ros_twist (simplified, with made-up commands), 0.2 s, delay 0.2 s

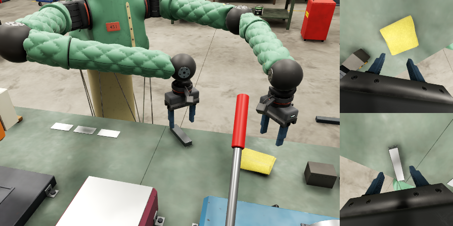R 802 -61 72, 0 0 -100, -8 -100 0, 70. L 1054 110 99, 0 0 -100, -99 10 0, 60. Camera 1492 -519 636, -72 43 -54, 52 85 -2

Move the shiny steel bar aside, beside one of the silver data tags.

right_twist: {linear: {x: -0.001, y: -0.005, z: -0.111}, angular: {x: 0.00, y: 0.00, z: 0.00}}
right_gripper: {position: 0.070}
left_twist: {linear: {x: 0.000, y: 0.000, z: 0.000}, angular: {x: 0.00, y: 0.00, z: 0.00}}
left_gripper: {position: 0.060}
